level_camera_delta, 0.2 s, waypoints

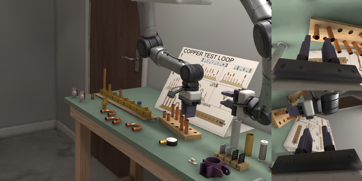R 354 353 1257, -57 1 82, 0 -100 1, 27. L 243 469 1410, 0 100 1, -38 -1 93, 30. Base. Camera 586, 1 26 97, 100 -5 0

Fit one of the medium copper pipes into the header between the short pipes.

R500500500 L500501500500500500500 B500500500
